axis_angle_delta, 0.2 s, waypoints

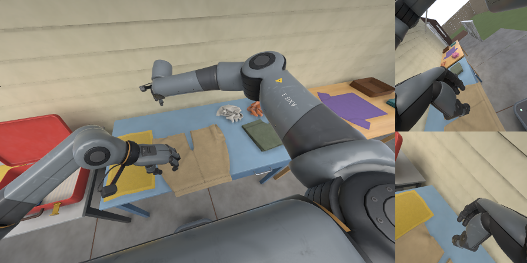R 720 40 1239, -1 0 -100, 95 31 -1, 33, tips 17 22 123, 26 71 124, 6 71 124, -15 71 121. L 325 41 1250, 1 -9 -100, -13 99 -9, 32, tips 17 -22 123, 26 -71 125, 6 -71 124, -15 -71 121. Base. Head -14 52. Camera 124 -17 1686, 60 -15 -78, -25 -97 0

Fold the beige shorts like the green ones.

right position: 0.5 0.7 0.4; rotation: 0.57 -0.79 -0.21 0.4; thumb: 0.0 0.0 0.0; index: 0.0 0.0 0.0; middle: 0.0 0.0 0.0; ring: 0.0 0.0 0.0
left position: 0.0 -0.1 0.0; gripper: 3.2; thumb: 0.0 0.0 -0.1; index: 0.0 0.0 0.0; middle: 0.0 0.0 0.0; ring: 0.0 0.0 0.0
base: 0.0 0.0 0.0
